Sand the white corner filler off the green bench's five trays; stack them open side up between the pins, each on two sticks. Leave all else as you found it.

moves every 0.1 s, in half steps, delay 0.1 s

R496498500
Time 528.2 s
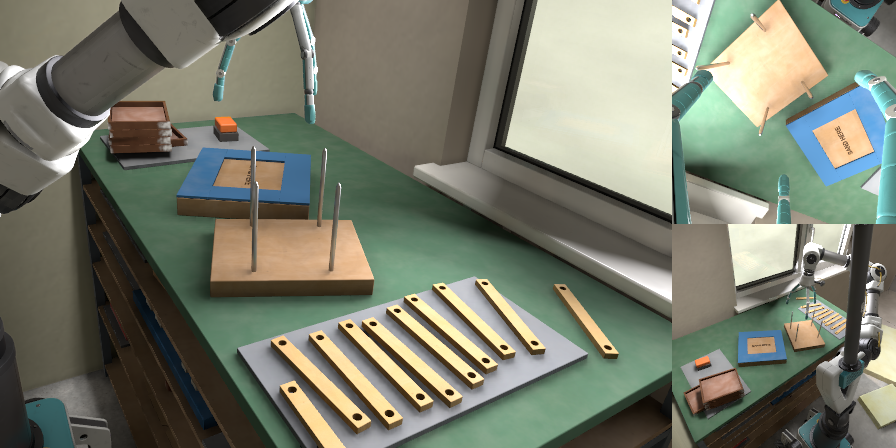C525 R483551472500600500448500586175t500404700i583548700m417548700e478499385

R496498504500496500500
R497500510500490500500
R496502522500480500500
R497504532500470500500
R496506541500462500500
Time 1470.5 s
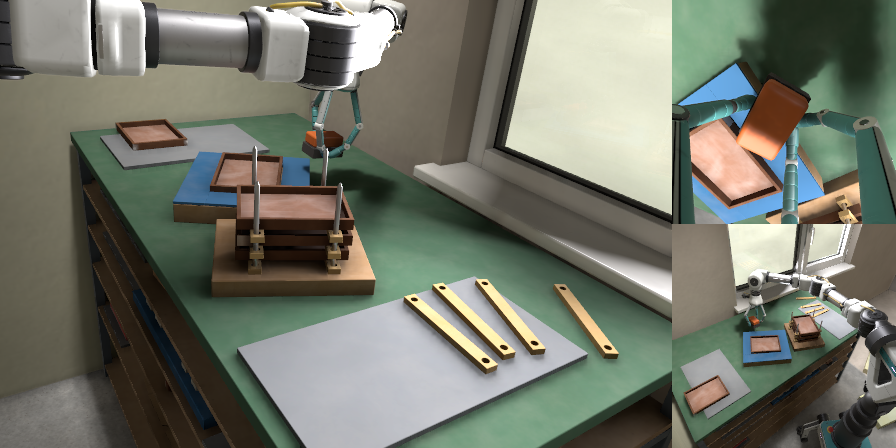C525 R502596540489599503550508414036t500458699i506514694m495514694e495526449

R496528496
hold
hold
hold
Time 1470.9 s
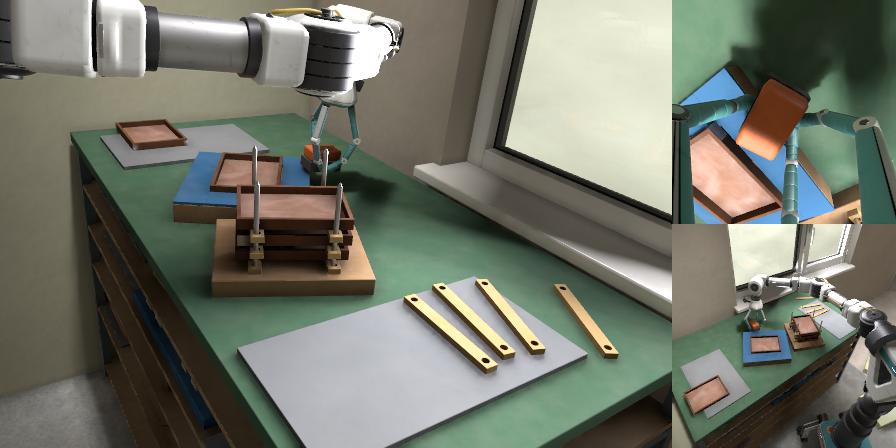C525 R502603540489599503547508412036t500458699i506514694m495514694e495527448

hold
R482496520502488500500
R463496539504476498500
R440496544504476498500i490477492m509476492
R428496525
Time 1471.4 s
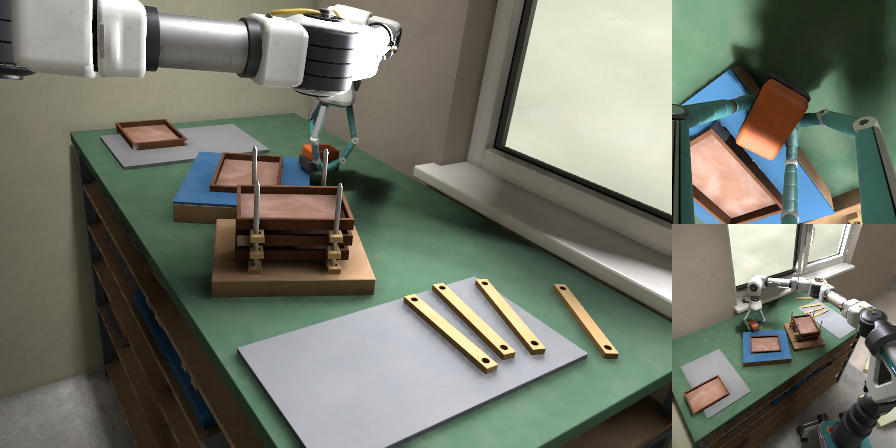C525 R500603543489599504552509415036t500458699i506514694m495514694e494528451

R447498469
R479498428
R519498460
R532494521
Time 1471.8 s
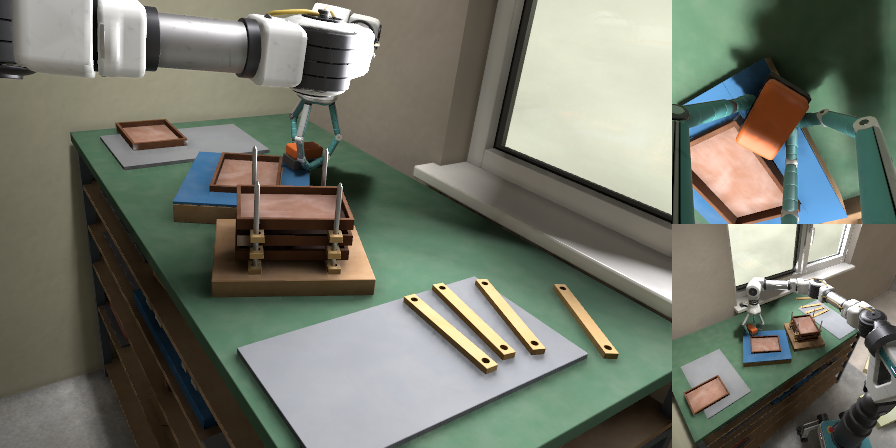C525 R492603542491599504557509418036t500458699i506514694m495514694e495528448

R507494556i486481492m514481492
R469496539e480504546
R463496473e510492479
R485496427
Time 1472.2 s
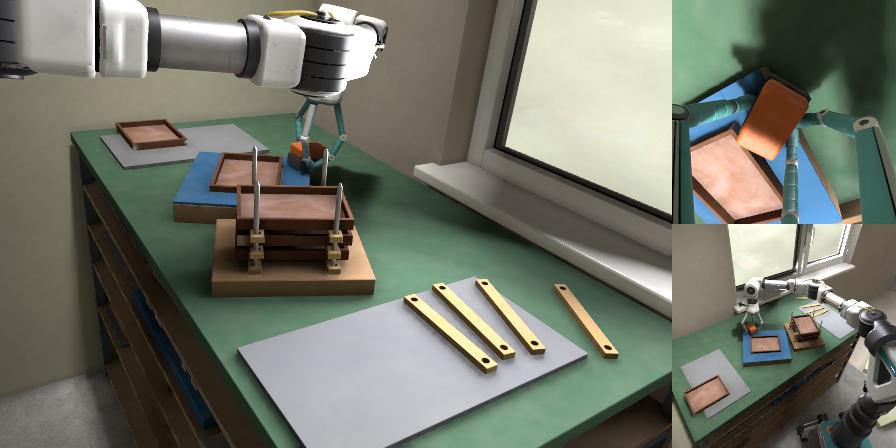C525 R494603546489599504557509418036t500458699i506515694m495515694e493529453

R518498458
R534496521
R509494555
R471496539
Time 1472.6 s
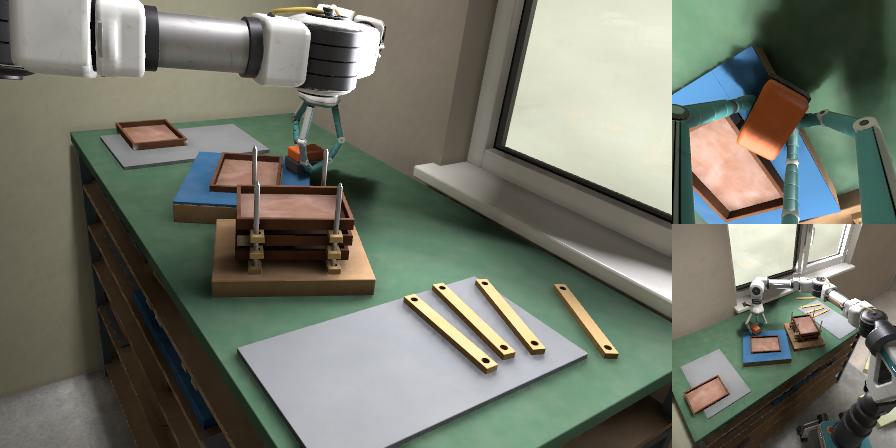C525 R494603541490599505557509418036t500458699i506515694m496515694e496527448

R463496473
R484496429
R519496460
R534496521
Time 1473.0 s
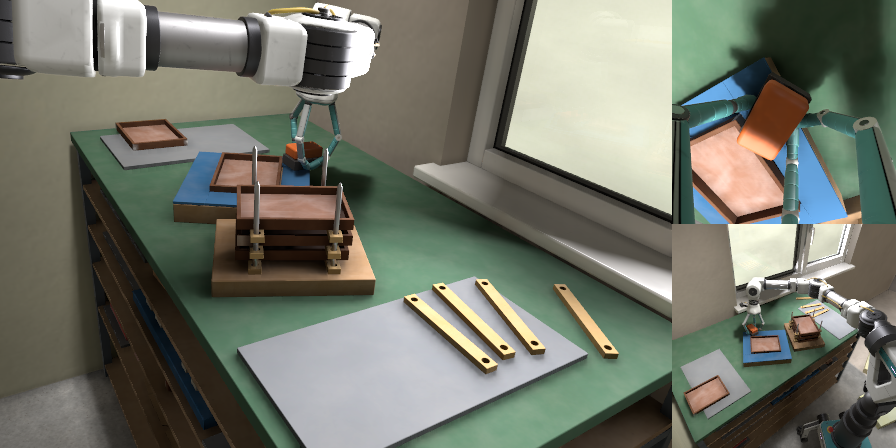C525 R492603542490599504557509418036t500458699i506515694m496515694e495527448

R509494555
R469496539
R461496473
R483496427
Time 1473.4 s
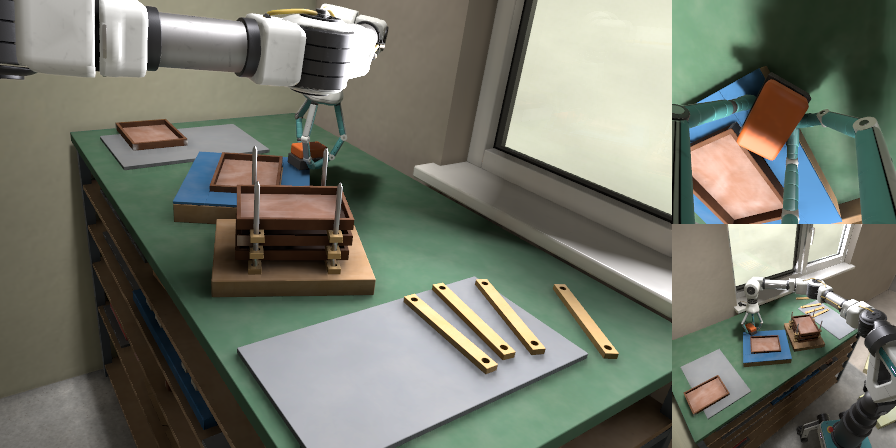C525 R494603546489599504557509418036t500458699i506515694m496515694e493528453

R518496458
R534494521
R509494555
R471498539
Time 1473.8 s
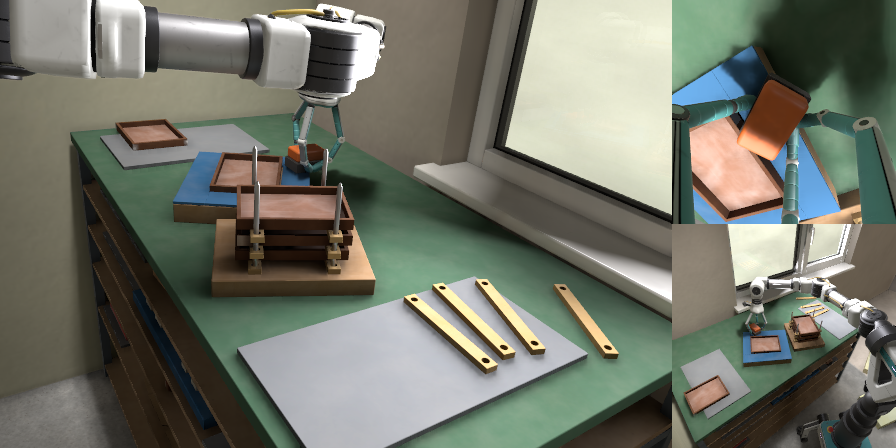C525 R494603541490599505557509418036t500458699i505515694m496515694e496528448

R464496475
R483496427
R519496460
R534496521
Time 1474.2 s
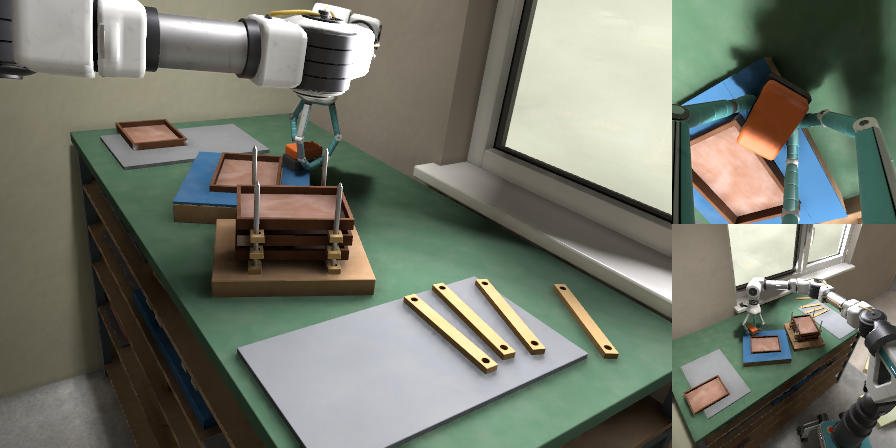C525 R492603542490599504557509418036t500458699i505515694m496515694e495528448

R509494555e472504565
R471496539
R463496473
R483496427
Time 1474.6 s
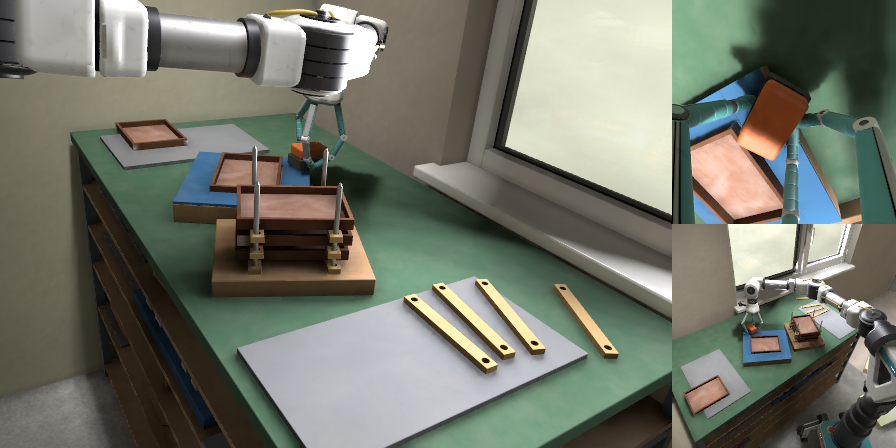C525 R494603546489599504557509418036t500458699i505515694m496515694e493528453

R519498460
R534494521
R509494555
R471496539
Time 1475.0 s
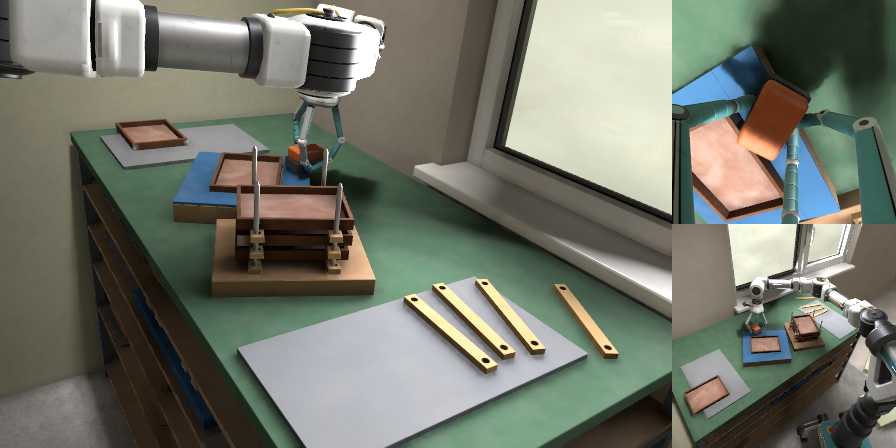C525 R495603541490599505557509418036t500458699i505515694m496515694e496527448

R464496475
R483496427
R519498460
R534496521
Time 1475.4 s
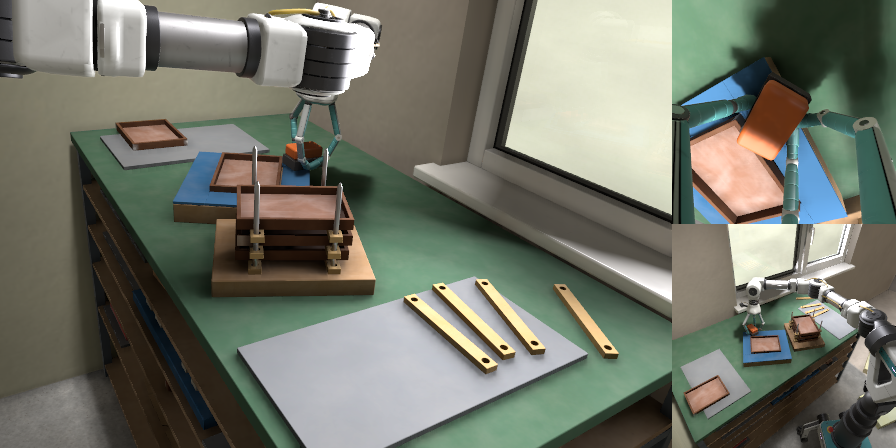C525 R492603542490599504557509418036t500458699i505515694m496515694e495528448

R507494556
R469496539
R463496473
R485496427
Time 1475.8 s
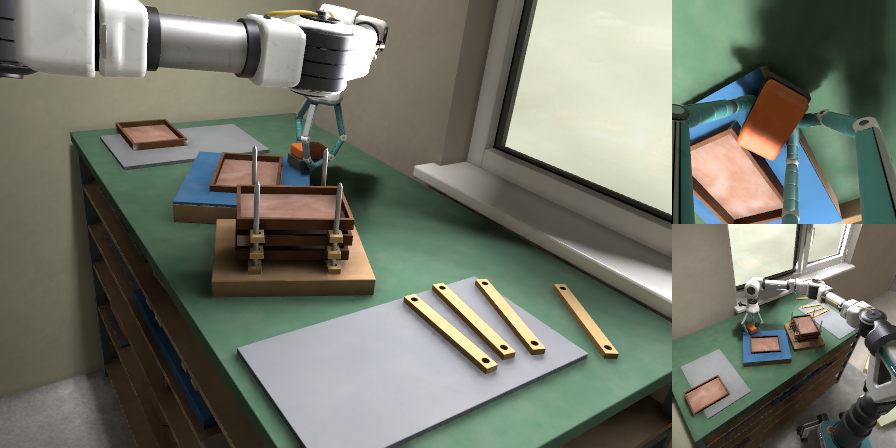C525 R494603546489599504557509418036t500458699i505515694m496515694e493529453

R519496460
R534494521
R507494556e473502561
R471498539e482500542
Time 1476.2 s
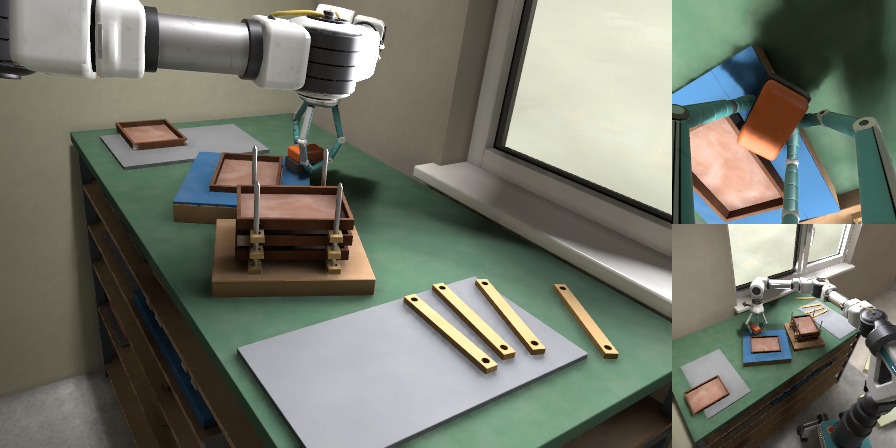C525 R494603541490599505557509418036t500458699i505515694m496515694e496528448

R464496475
R484494429
R519496460
R534496519
